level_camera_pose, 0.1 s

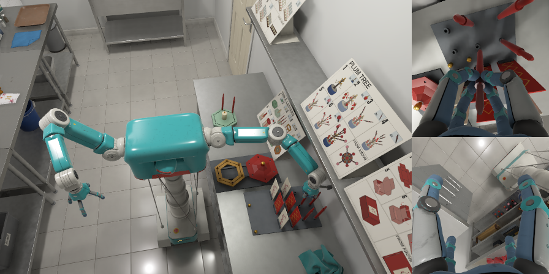R -552 1167 488, 0 100 0, 99 0 15, 126, tips 0 -73 123, 72 0 123, 0 72 123, -72 0 123. L 564 1376 606, 6 100 0, 63 -4 -78, 8, tips 0 10 122, 11 0 122, 0 -11 122, -10 0 122. Base. Camera 2451, 0 81 59, 100 0 0
R362792372500600500599500515126t500500500i500500500m500500500r500500500 L641844401506600500563496422008t500500500i500500500m500500500r500500500 B500500500

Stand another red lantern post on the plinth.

L635833396518598502563490423000t500486491i478500486m500521486r522500485
